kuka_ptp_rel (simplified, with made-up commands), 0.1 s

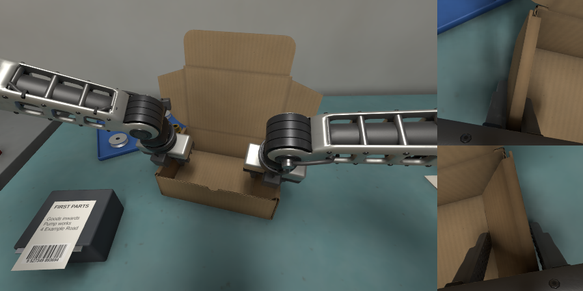R joints 90 21 -102 110 -119 78 -83, 449 -27 30, 42 2 -91, -4 -100 -4, 51. L joints 107 49 -125 119 64 -57 77, 459 200 22, 41 -2 -91, -4 -100 0, 9. Torso joints 307. Base. Head 12 42. Camera 121 18 407, 73 16 -67, 21 -98 0

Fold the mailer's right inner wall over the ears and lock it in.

R: PTP_REL {A1 0.00, A2 -0.16, A3 -0.25, A4 0.08, A5 -0.24, A6 0.28, A7 0.13}
R: GRIP(10.7)
L: GRIP(0.0)
